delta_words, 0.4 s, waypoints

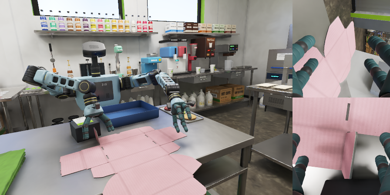R -239 337 740, 23 92 -33, -81 -1 -59, 107, tips 19 -63 132, 19 60 132, -19 60 132, -19 -59 132. L 147 289 689, 9 50 -86, 5 -87 -50, 70, tips 19 43 131, 19 -43 131, -19 -43 131, -19 43 131. Base. Camera 390, -1 24 97, 100 5 0

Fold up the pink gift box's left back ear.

R right 7 up 45 near 6 cw 1 open 5t500497500i500506499m500506499r500493499 L right 0 tipaway 0t500500500i500500500m500500500r500500500 B500500500
